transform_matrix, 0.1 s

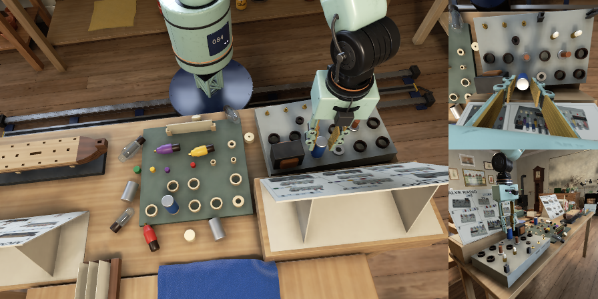R 809 -207 140, 0 -1 -100, 71 70 -1, 44. Base. Camera 963 -644 880, -39 27 -88, 68 73 -8
matrix: -0.700 0.715 0.000 0.809 0.715 0.700 -0.011 -0.207 -0.008 -0.008 -1.000 0.140; gripper: 0.044
base: 0.000 0.000 0.000

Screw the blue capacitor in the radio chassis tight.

matrix: -0.854 0.520 0.000 0.809 0.520 0.854 -0.007 -0.207 -0.004 -0.006 -1.000 0.140
